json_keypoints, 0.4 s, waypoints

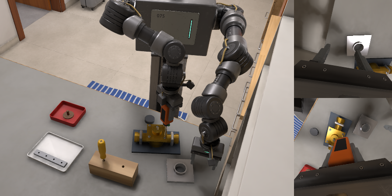R 527 -2 231, 1 0 -100, 79 61 1, 42. L 682 151 132, -1 0 -100, -21 -98 0, 72. Base. Camera 1359 -41 1094, -73 -4 -69, -9 100 3
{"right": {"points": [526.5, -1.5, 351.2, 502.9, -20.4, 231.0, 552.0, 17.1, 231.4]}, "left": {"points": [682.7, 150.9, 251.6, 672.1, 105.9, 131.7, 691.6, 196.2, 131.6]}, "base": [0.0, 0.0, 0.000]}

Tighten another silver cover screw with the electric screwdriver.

{"right": {"points": [483.2, -3.9, 377.4, 463.3, -17.7, 257.4, 503.2, 9.4, 257.3]}, "left": {"points": [681.5, 150.8, 252.2, 671.1, 105.8, 132.2, 690.6, 196.1, 132.2]}}
